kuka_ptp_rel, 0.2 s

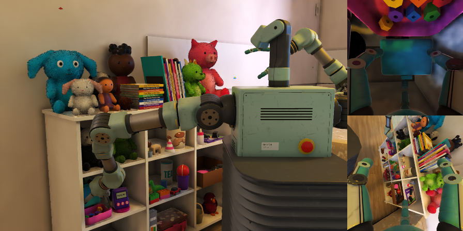R joints 96 31 -42 99 -94 96 -148, 439 -17 674, 6 85 -52, 92 15 35, 142, tips 0 -82 147, 71 41 147, -71 41 147. L joints 14 84 -69 87 -1 -52 91, 358 742 106, 55 64 -53, -83 37 -42, 104, tips 0 60 147, 52 -30 146, -52 -30 147. Torso joints 28. Camera -971 277 657, 99 6 -14, 6 -100 -1

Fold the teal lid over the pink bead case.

R: PTP_REL {A1 -0.07, A2 0.03, A3 0.01, A4 0.08, A5 -0.01, A6 -0.04, A7 0.03}
L: PTP_REL {A1 2.82, A2 -0.96, A3 -1.79, A4 -3.06, A5 0.37, A6 3.43, A7 -2.50}
L: GRIP(104.4)
